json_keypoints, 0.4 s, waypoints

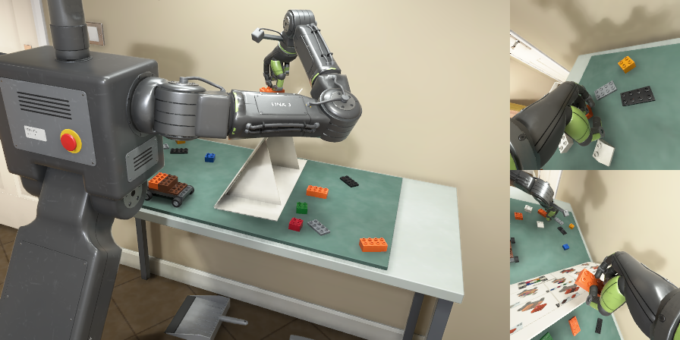R 506 -244 337, 0 -1 -100, 74 67 -1, 8, tips 18 31 107, 18 63 108, 7 45 62, -10 43 56, -22 41 51. L 573 207 50, 0 0 -100, -67 -74 1, 11, tips 18 -28 106, 17 -66 108, 6 -43 74, -10 -41 66, -21 -39 60. Base. Camera -639 -615 693, 84 30 -45, 36 -93 4
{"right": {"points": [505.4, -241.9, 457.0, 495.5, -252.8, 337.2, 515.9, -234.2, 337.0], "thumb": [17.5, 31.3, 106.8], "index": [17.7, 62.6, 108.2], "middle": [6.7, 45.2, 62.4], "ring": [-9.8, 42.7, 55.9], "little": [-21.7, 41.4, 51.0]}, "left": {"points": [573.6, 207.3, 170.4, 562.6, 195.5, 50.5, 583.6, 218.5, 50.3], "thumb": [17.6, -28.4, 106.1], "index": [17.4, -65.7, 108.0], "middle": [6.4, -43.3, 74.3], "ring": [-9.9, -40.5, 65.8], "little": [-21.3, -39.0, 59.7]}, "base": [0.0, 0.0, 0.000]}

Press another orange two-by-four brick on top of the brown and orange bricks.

{"right": {"points": [506.7, -242.8, 456.2, 499.4, -250.9, 336.3, 514.2, -237.4, 336.1], "thumb": [18.5, 40.1, 102.8], "index": [18.8, 54.8, 104.6], "middle": [6.6, 45.2, 62.3], "ring": [-10.0, 43.0, 56.3], "little": [-21.3, 41.2, 51.1]}, "left": {"points": [574.6, 206.5, 170.1, 563.5, 194.7, 50.2, 584.6, 217.9, 50.1], "thumb": [17.6, -28.2, 106.1], "index": [18.2, -65.4, 108.1], "middle": [6.2, -43.2, 74.6], "ring": [-10.0, -40.6, 65.0], "little": [-20.7, -39.4, 58.9]}, "base": [-20.0, 62.2, 0.000]}
